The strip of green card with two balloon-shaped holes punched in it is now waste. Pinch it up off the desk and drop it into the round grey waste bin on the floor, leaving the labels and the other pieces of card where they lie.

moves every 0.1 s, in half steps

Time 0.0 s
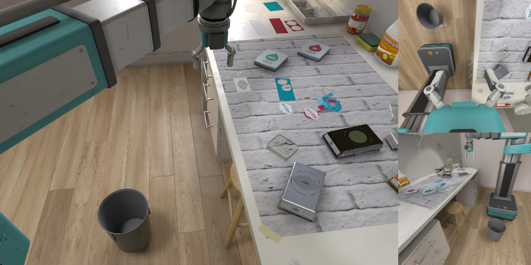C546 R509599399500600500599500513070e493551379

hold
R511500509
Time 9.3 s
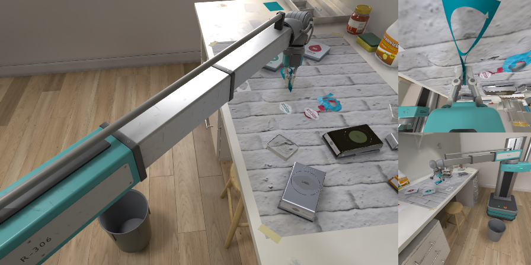C546 R577649448498595469600500494001e560602445

hold
hold
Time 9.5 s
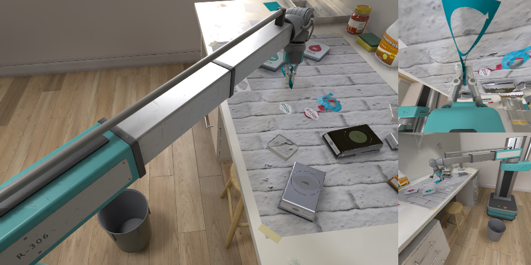C546 R577647448498595469600500494001e560600445

hold
hold
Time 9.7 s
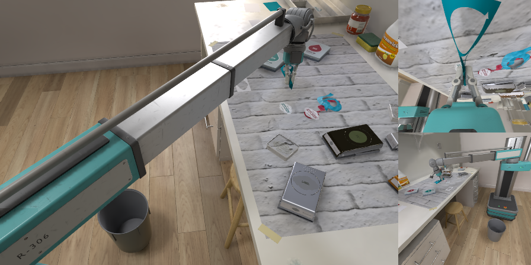C546 R577647448498595469600500494001e560601445

R478500494
R451500486
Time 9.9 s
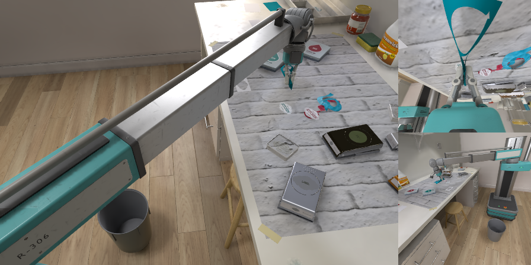C546 R575647448498595469600500494001e559601444

R420498480
R402500475
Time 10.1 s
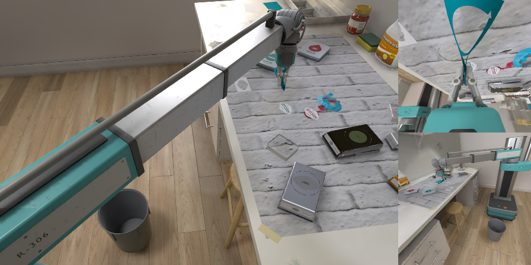C546 R567647446498595469600500494001e551601442

R392500473
R390500472
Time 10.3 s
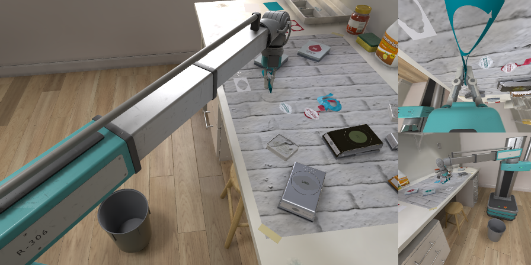C546 R555647443499595469600500494001e539601438

R392500473
R392500473
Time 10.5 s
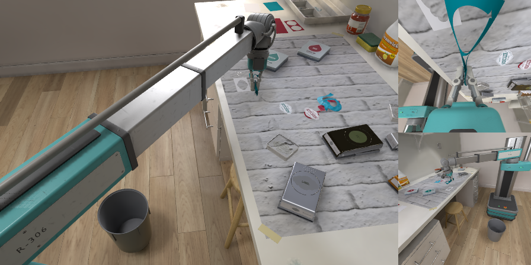C546 R543647440499595469600500494001e528601435

R392500473
R392500470
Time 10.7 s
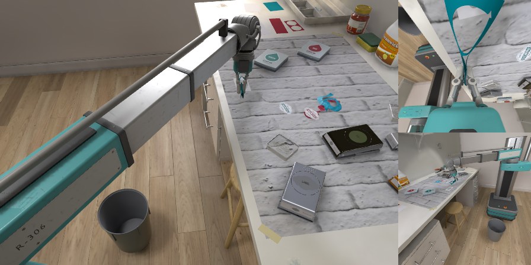C546 R532647437499595469600500494001e517601431

R390500472
R393500472
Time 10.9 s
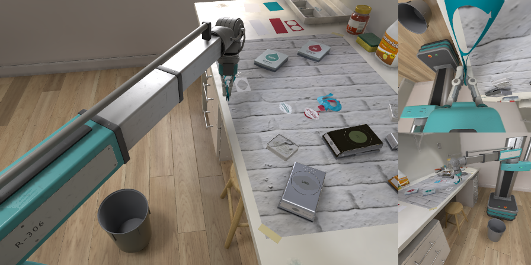C546 R520647434499595469600499494001e506601428

R392500473
R392500473
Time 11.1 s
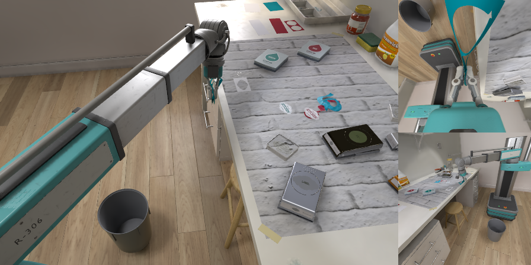C546 R508647431499595469600500494001e495601424

R392500473
R393500472
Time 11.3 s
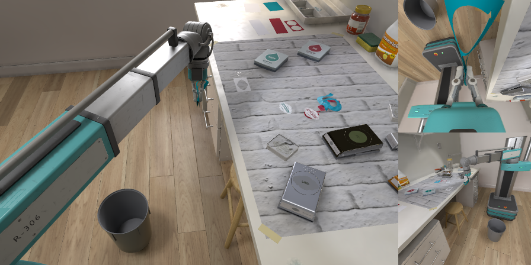C546 R496647428499595469600500494001e484601421

R390500472
R392500473
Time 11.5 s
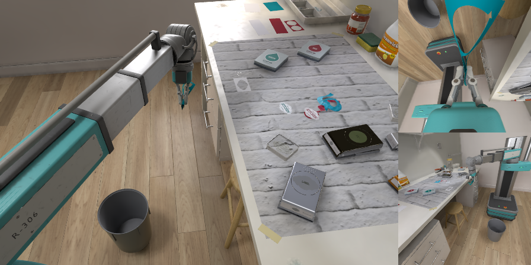C546 R484647425499595469600499494001e474601417

R392500473
R393500472
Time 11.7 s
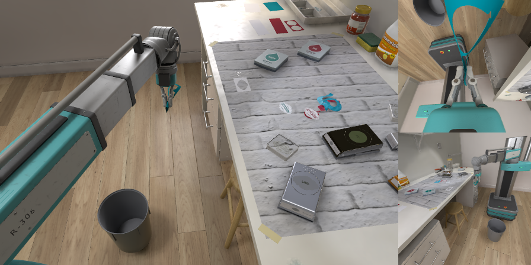C546 R472647422499595469600499494001e463601413

R393500472
R392500473
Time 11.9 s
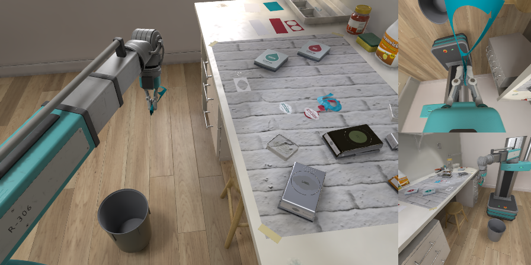C546 R460647419499595469600499494001e453601410

R392500473
R392500473
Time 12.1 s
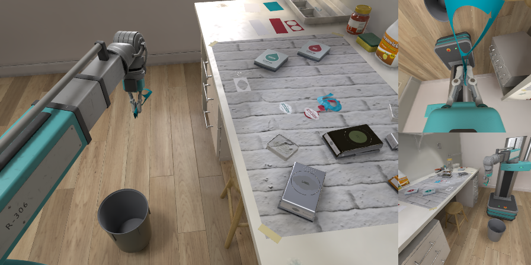C546 R451647417499595469600499494001e442601406

R392500473
R392500473
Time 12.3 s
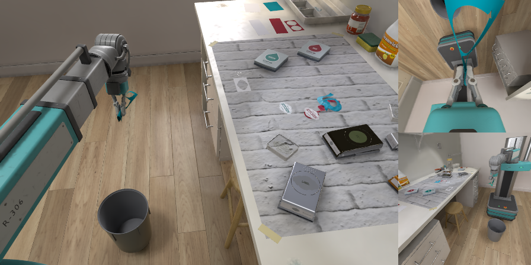C546 R437647413499595469600499494001e432601403

R393500472
R397500473
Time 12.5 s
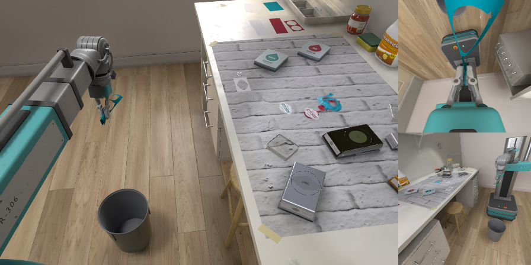C546 R425647410499595469600499494001e422601399

R416500478
R440500486
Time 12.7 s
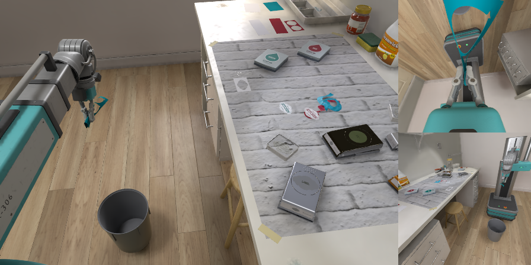C546 R415647407499595469600499494001e414601397

R469500494
hold
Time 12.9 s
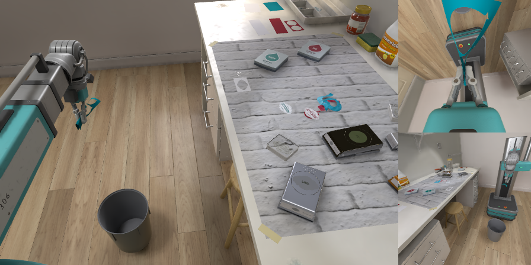C546 R411647406499595469600500494001e411601396

hold
hold
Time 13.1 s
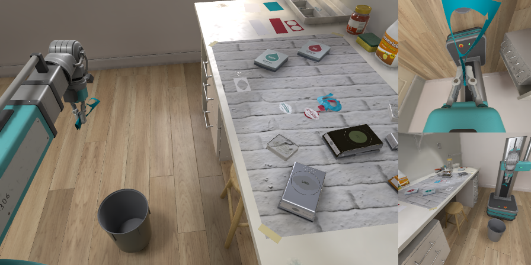C546 R411647406498595469600500494001e411601396

R500500500
R500502500
R500508500e501510501
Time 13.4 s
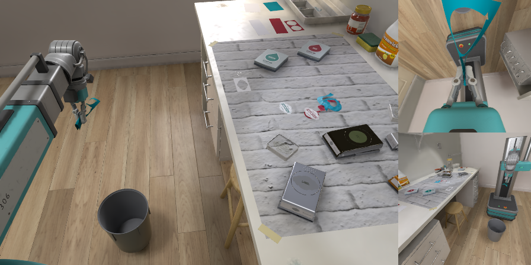C546 R411647406498595469600500494001e411601396

R500516500e501518501
R500524500e501524501
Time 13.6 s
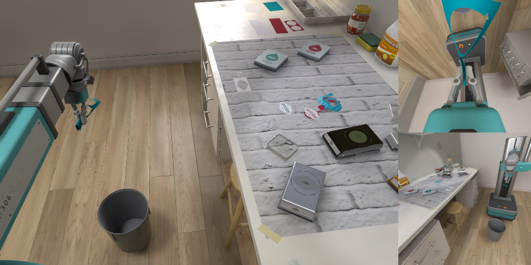C546 R411649406498595469600500494001e411602396

R500530500e501530501
R500536500e501536501
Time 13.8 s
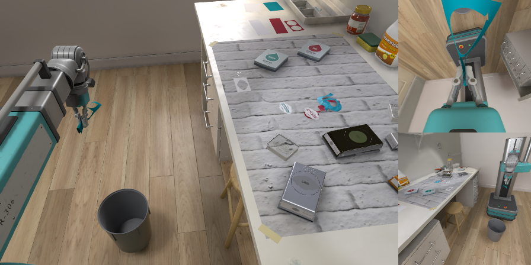C546 R411652406498595469600500494001e411606396

R500542500e500540500
R500546500e500544500
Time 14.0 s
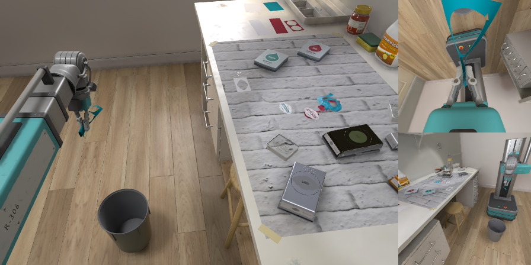C546 R411656406498595469600500494001e411610396

R500552500e500544497
R500558500e500544494
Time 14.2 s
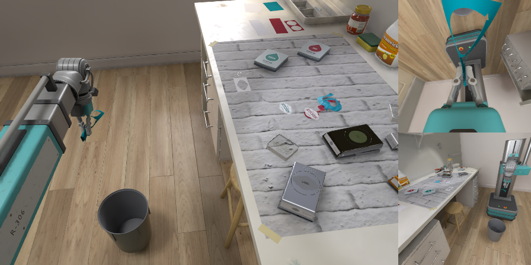C546 R411662406498595469600500494001e411615396

R500556500e500544497
R500556500e500544500
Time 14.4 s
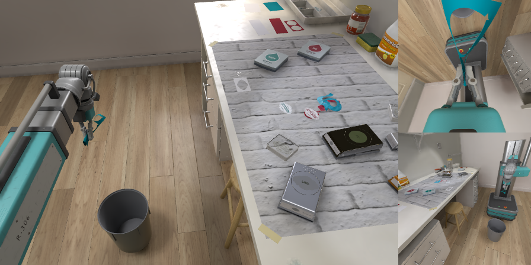C546 R411667406498595470600500494001e411620395

R500554500e501544501
R500556500e500544500
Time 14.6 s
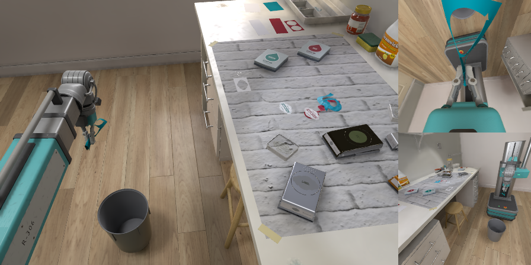C546 R411670406498595470600500494001e411625395

R500554500e500544500
R500554500e500544500
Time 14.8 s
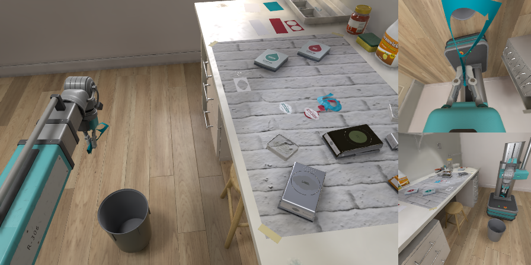C546 R411677406498595470600500494001e411630395

R500554500e500544500
R500554500e500544500
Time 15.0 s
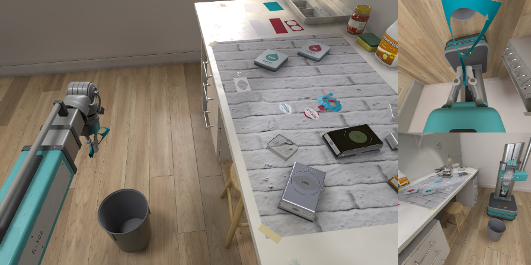C546 R411682406498595470600500494001e411635395

R500554500e501544499
R500556500e501544499
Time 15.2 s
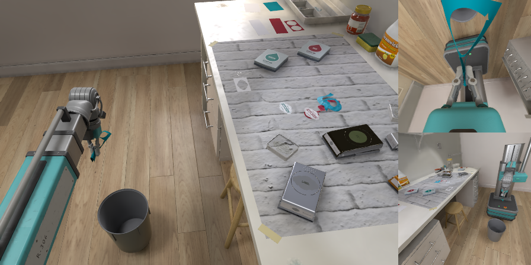C546 R411687406498595470600500494001e411640395

R500556500e501544499
R500556500e501544499
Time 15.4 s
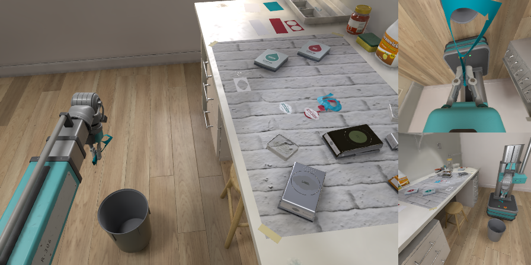C546 R411692406498595470600500494001e411645395

R500554500e500544500
R500554500e500544500
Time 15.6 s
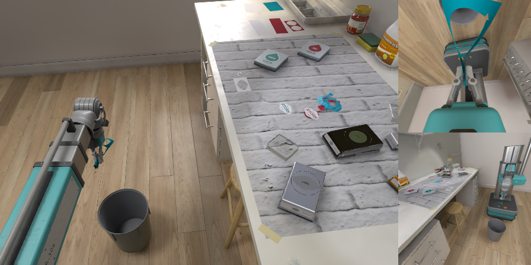C546 R411697406498595470600500494001e411650395

R500556500e501544499
R500556500e501544499
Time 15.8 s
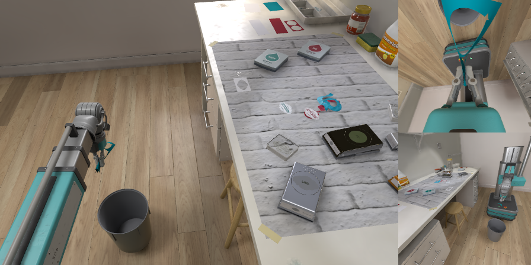C546 R411702406498595470600500494001e411655395

R500556500e501544499
R500556500e501544499
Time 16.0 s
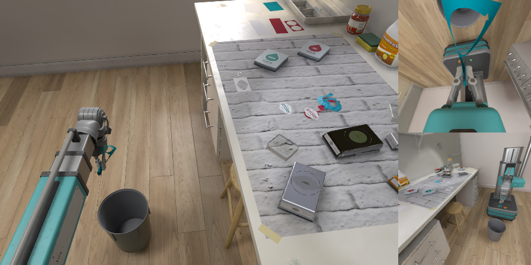C546 R411707406498595470600500494001e411660395

R500556500e500544500
R500556500e500544500
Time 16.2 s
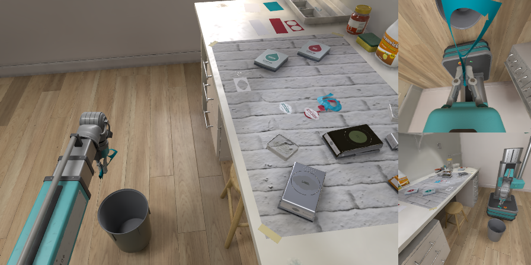C546 R411712406498595470600500494001e411665395

R500554500e500544500
R500556500e500544500
